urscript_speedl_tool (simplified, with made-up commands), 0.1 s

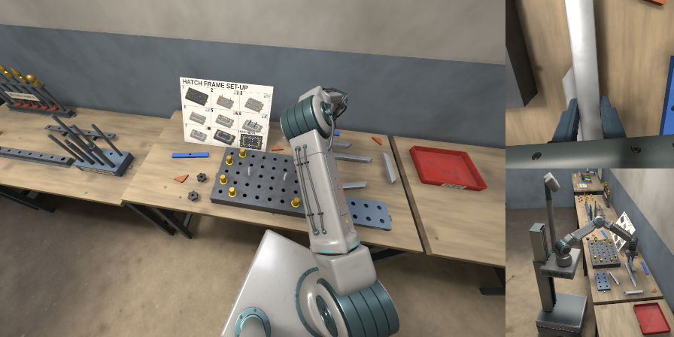R 304 653 597, 0 100 0, 19 0 98, 25. Base. Head 26 56. Camera 726, 0 83 56, 100 0 0

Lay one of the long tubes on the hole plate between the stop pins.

speedl(in_tool([0.213, -0.158, -0.074, 0.00, 0.00, 0.00]), a=5)
rq_move(253)
set_base([0.000, 0.000, 0.00])
set_head([0.00, 0.00])
